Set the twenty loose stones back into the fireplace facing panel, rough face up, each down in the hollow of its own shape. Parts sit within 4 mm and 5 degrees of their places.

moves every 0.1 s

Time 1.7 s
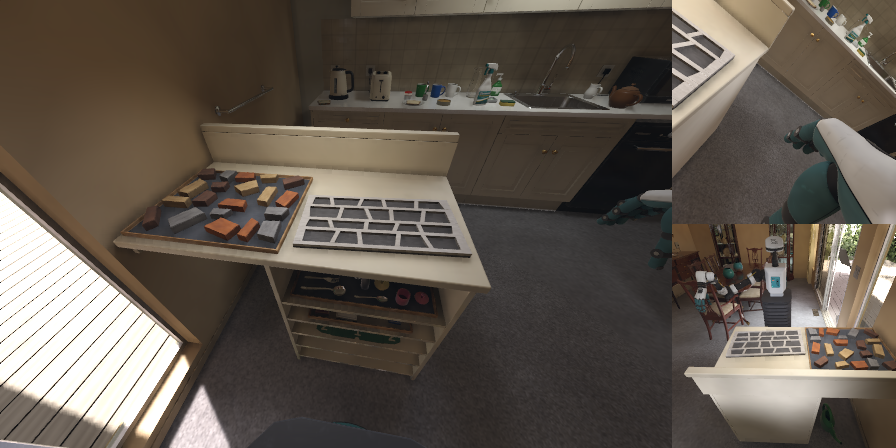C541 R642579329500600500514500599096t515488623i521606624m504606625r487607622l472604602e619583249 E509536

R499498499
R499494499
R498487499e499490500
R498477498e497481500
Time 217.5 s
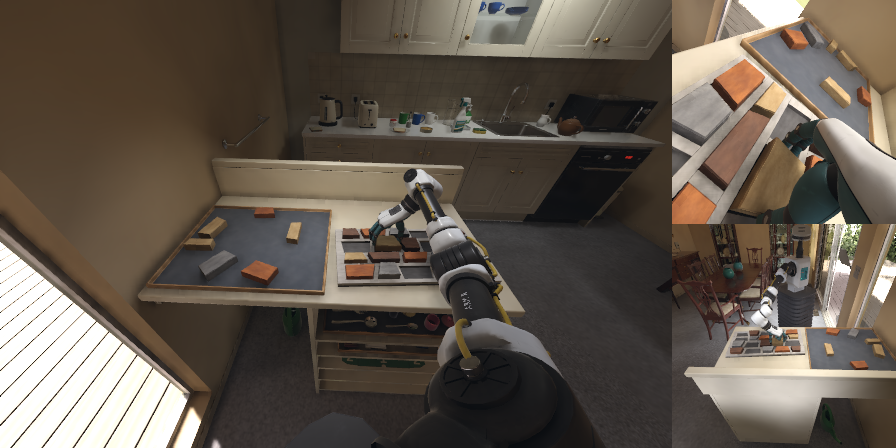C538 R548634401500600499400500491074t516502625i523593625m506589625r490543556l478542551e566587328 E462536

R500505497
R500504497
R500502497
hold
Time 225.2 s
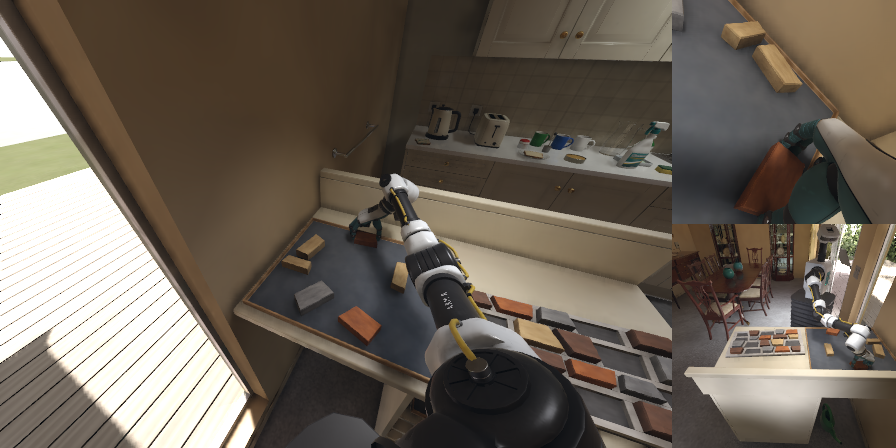C538 R531638411500600500401500515073t515503625i524592626m506590625r490540564l479539557e554591330 E462536

R499495497i498475498m500477496r500500497l501500497
R499491497t504547491
R500483498r500500497
R500473498r500500497l500500498
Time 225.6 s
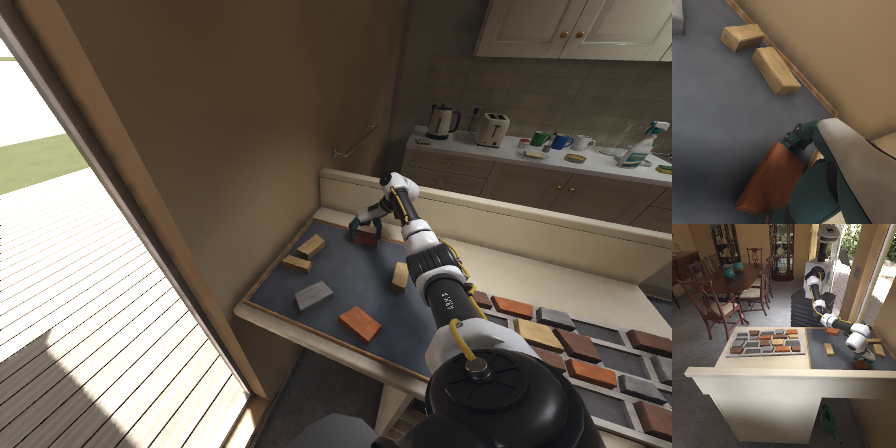C538 R531635410500600500401500515072t515503625i523591625m507589625r490540561l479539555e555591330 E462536

R499469498500502500500
R499473498500505500500
R497480498500511500500m499477496r500501498l500501498
R496485499500518500500
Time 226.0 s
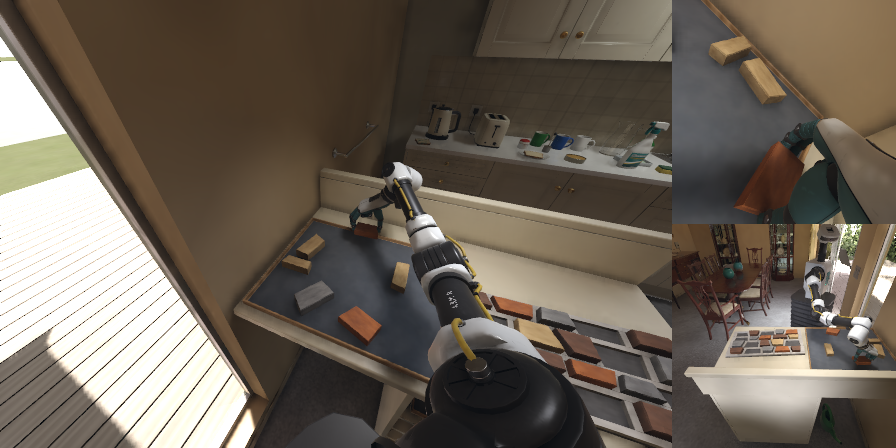C538 R530626411500600500403500522072t515503625i523592625m506590625r491540558l479539553e558590330 E462536

R494490499500525500500
R492494499501530500500r499501499l500501499
R490497499501533500500
R490498500500534500500
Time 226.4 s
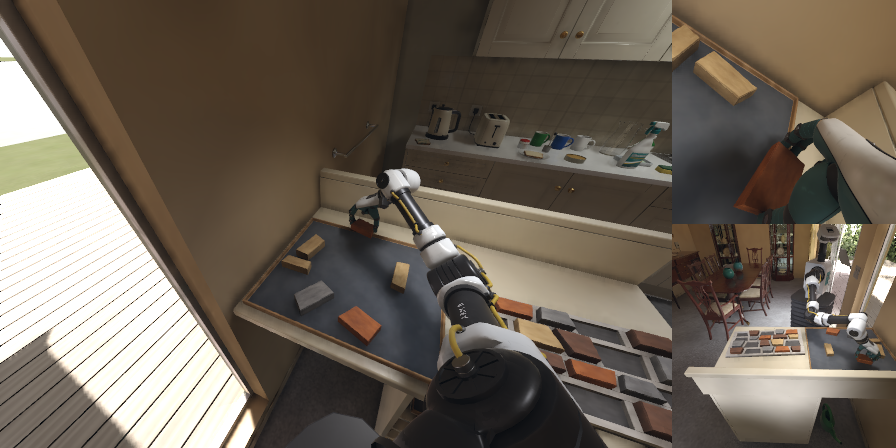C538 R527624411501600500418500557072t515503625i523592625m506590625r490541556l478541551e566595324 E462536

R490497500500535501500r500502499l500501500
R490497501500535500500
R490498500500535500500
R490498500500534500500
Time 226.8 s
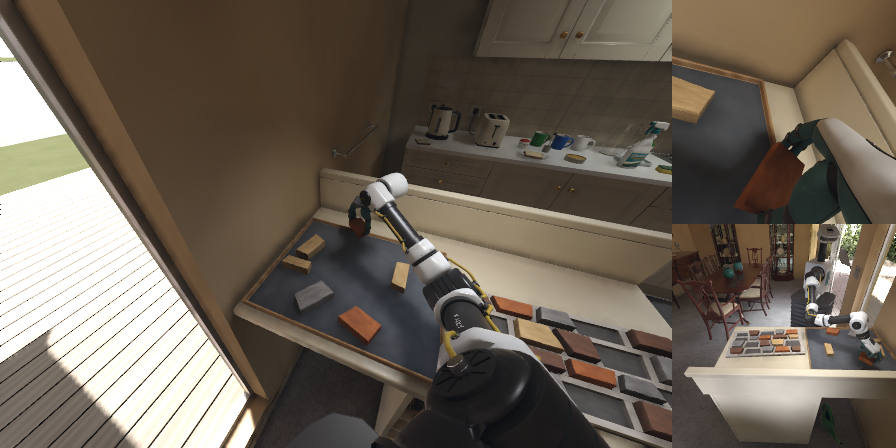C538 R524624412500600500453500588072t515503625i523592625m506590625r490543556l478542551e563602320 E462536

R490497500500534500500
R491497501500534500500
R491497501500534499500
R491498500500534499500
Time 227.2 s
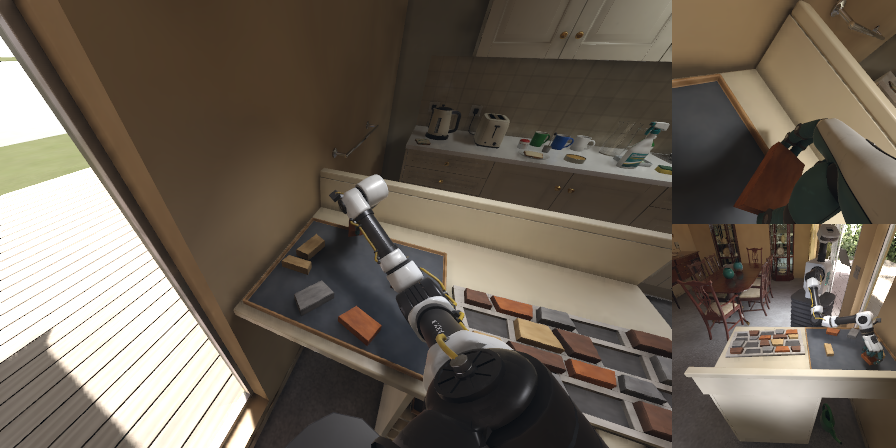C538 R520624413500600500498500600072t515503625i523592625m506590625r490543556l478542551e549609320 E462536

R490497500500535499500
R491498500500535500500
R491497500500532500500
R492498500500529499500
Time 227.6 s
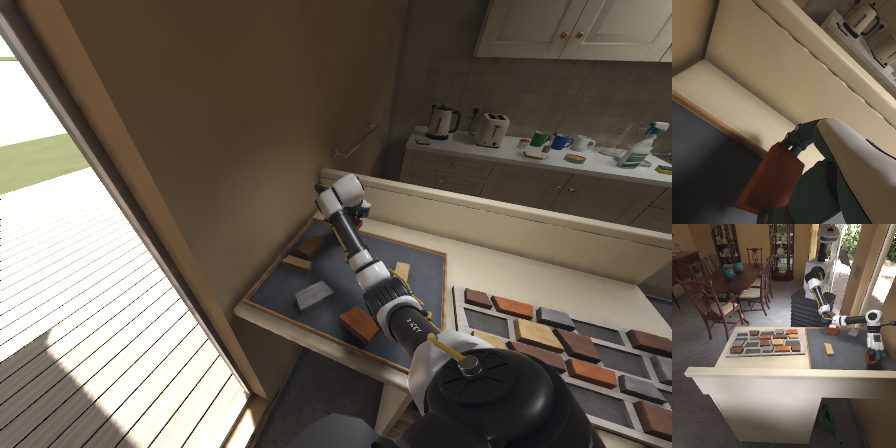C538 R517624413499600500544500590072t515503625i523592625m506590625r490543556l478542551e531609321 E462536

R494497500500523499500
R496497499500516499500
R498497499500509500500
hold
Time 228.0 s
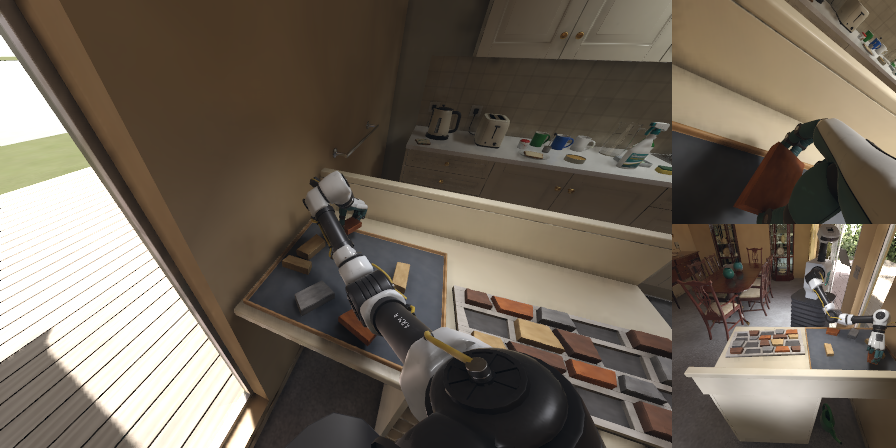C538 R515624414500600500564500576072t515503625i523592625m506590625r490543556l478542551e522606323 E462536

Rt502546491
hold
hold
hold
